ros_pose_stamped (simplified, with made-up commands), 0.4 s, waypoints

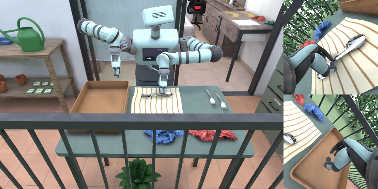R 559 -214 972, -13 0 -99, 99 0 -13, 7, tips 15 25 91, 15 54 92, 6 36 62. L 549 24 838, 1 -9 -100, -99 -10 0, 0, tips 15 -29 91, 16 -44 92, 5 -38 54. Base. Camera 1416 -46 1468, -81 -4 -59, -3 100 -2
right_pose: {position: {x: 0.5586, y: -0.2141, z: 0.9722}, orientation: {x: -0.706, y: -0.705, z: 0.047, w: 0.047}}
right_gripper: {position: 0.0073}
right_thumb: {thumb_x: 0.0147, thumb_y: 0.0251, thumb_z: 0.0907}
right_index: {index_x: 0.0146, index_y: 0.0536, index_z: 0.0919}
right_middle: {middle_x: 0.0057, middle_y: 0.0364, middle_z: 0.0620}
left_pose: {position: {x: 0.5491, y: 0.0236, z: 0.8378}, orientation: {x: 0.741, y: -0.670, z: 0.032, w: 0.030}}
left_gripper: {position: 0.0000}
left_thumb: {thumb_x: 0.0146, thumb_y: -0.0292, thumb_z: 0.0905}
left_index: {index_x: 0.0159, index_y: -0.0440, index_z: 0.0917}
left_middle: {middle_x: 0.0054, middle_y: -0.0377, middle_z: 0.0540}
base: {forward: 0.0000, left: 0.0000, turn_left: 0.000}

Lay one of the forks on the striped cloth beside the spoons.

right_gripper: {position: 0.0080}
right_thumb: {thumb_x: 0.0147, thumb_y: 0.0249, thumb_z: 0.0907}
right_index: {index_x: 0.0142, index_y: 0.0536, index_z: 0.0919}
right_middle: {middle_x: 0.0057, middle_y: 0.0364, middle_z: 0.0621}
left_pose: {position: {x: 0.5491, y: 0.0236, z: 0.8380}, orientation: {x: 0.741, y: -0.670, z: 0.031, w: 0.030}}
left_gripper: {position: 0.0047}
left_thumb: {thumb_x: 0.0146, thumb_y: -0.0262, thumb_z: 0.0905}
left_index: {index_x: 0.0149, index_y: -0.0504, index_z: 0.0917}
left_middle: {middle_x: 0.0054, middle_y: -0.0367, middle_z: 0.0580}
